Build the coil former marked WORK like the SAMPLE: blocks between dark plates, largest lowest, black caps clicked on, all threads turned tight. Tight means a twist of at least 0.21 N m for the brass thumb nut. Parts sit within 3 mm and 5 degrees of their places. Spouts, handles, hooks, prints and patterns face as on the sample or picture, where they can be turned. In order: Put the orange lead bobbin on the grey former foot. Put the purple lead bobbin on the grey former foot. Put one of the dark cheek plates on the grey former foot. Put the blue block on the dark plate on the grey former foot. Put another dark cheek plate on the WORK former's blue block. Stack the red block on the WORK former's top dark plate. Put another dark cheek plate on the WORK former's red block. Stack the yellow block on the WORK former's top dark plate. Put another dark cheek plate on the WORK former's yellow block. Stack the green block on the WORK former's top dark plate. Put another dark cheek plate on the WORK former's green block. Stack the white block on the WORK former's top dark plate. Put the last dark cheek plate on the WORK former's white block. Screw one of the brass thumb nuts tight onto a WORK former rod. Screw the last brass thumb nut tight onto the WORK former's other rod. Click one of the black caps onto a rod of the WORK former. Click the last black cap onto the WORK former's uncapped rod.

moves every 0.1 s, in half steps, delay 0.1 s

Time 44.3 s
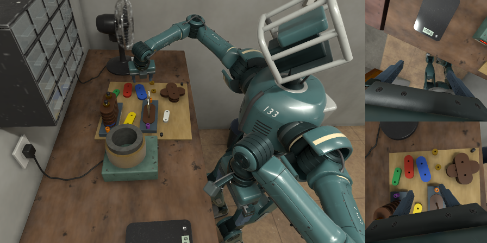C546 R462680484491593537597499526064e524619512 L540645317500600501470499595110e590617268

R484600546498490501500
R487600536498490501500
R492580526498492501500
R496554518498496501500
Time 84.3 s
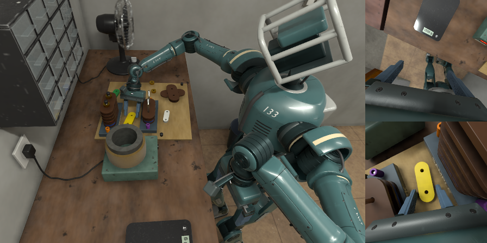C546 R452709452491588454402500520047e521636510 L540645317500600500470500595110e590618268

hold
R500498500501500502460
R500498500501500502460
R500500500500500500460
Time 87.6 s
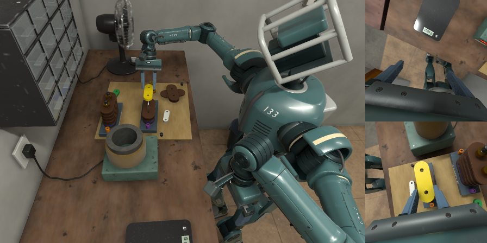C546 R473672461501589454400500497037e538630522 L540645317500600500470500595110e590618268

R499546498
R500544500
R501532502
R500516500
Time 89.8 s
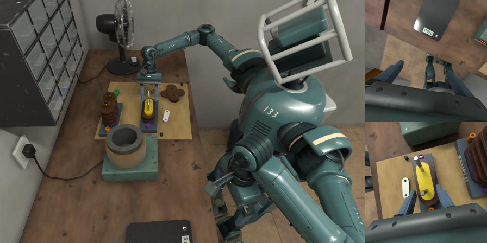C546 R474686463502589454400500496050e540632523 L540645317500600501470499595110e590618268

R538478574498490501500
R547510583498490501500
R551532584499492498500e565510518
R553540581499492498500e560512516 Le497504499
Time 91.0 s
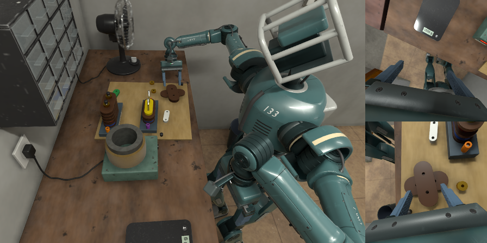C546 R501699507509588454402500481072e569634530 L540645317500600500470500595110e589618268

hold
R500500500
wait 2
R499512498
R499524496
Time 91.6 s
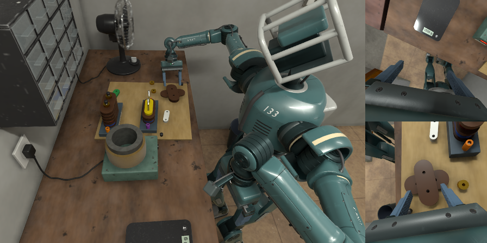C546 R501701507509588454402500481072e569634530 L540645317500600500470500595110e589618268

R499528498
R497526499e496504499
R500516500e496508499
R500504500
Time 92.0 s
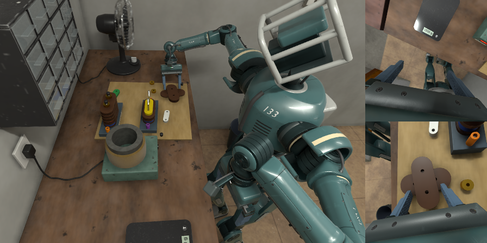C546 R500706507509588454402500481072e567634530 L540645317500600500470500595110e589618268

hold
R500500500500500500460
R500500500500500500460
R500500500500500500460
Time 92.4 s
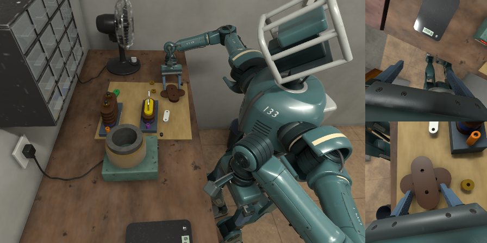C546 R500706507509588454402500481062e567634530 L540645317500600500470500595110e589618268

R500500500500500500460
R500500500500500500490
R500500500500500500490
R500500500500500500490
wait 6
R499484496
R495468491
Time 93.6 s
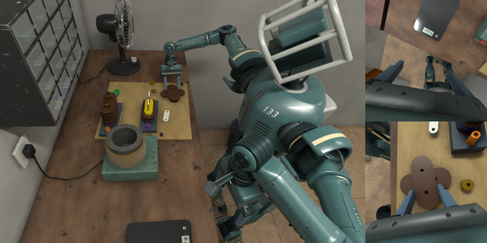C546 R500704506509588454402500481057e568634530 L540645317500600500470500595110e589618268

R485450473500502500500
R474436454500506500500
R466428442500506500500
R466426442500506500500
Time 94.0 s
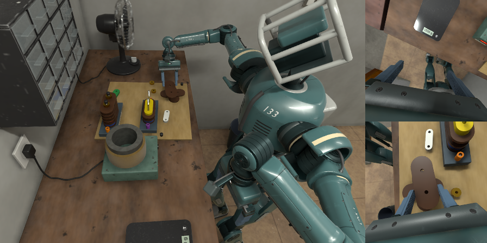C546 R494690496507588454401500485057e566634530 L540645317500600500470500595110e589618268

R465424440500506500500
R467426439500506500500
R467426439500506500500
R465428440498506501500
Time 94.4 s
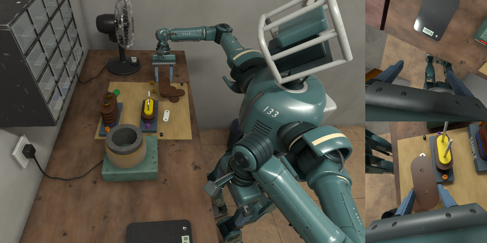C546 R488676485505589454401500489057e558632529 L540645317500600500470500595110e589618268

R461438433498508501500
R456454426500508500500
R455482422500508500500
R456506426500508500500
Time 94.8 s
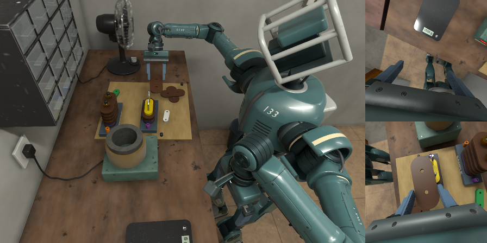C546 R479666469502588453400500495057e545631525 L540645317500600500470500595110e589618268

R466520444500506500500
R478520465
R490512484498502501500
hold
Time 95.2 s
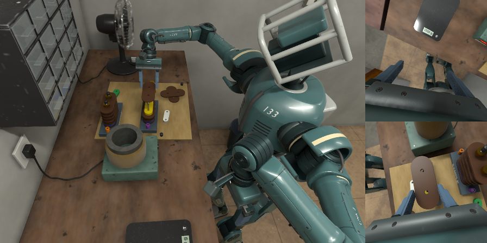C546 R473670460501588453400500498057e538630522 L540645317500600500470500595110e589618268

hold
hold
R500510500
R498522501
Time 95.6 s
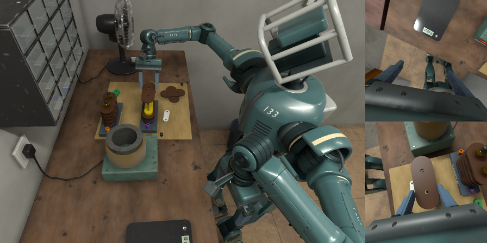C546 R473671460501588453400500498057e539630522 L540645317500600500470500595110e589618268

R498538501
R500546500
R500542500
R500532500
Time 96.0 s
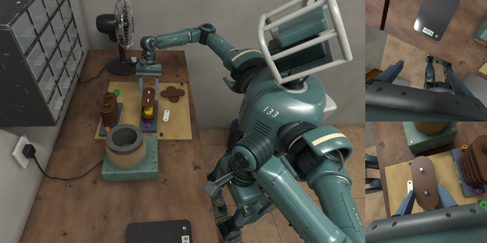C546 R473679460501588453400500498057e539631523 L540645317500600500470500595110e589618268

R500518500
hold
hold
hold
R500510500
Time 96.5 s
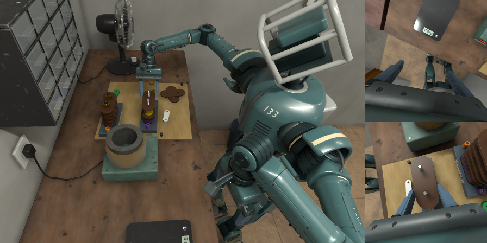C546 R473682460501588453400500498057e539631523 L540645317500600500470500595110e589618268

R500522500
R500532500
R500534500
R498526501
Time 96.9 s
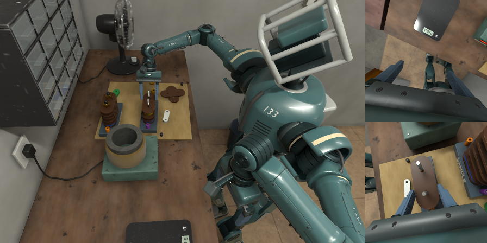C546 R473688460501588453400500498057e539632523 L540645317500600500470500595110e589618268

R500518500500500500513
hold
R500502500
hold
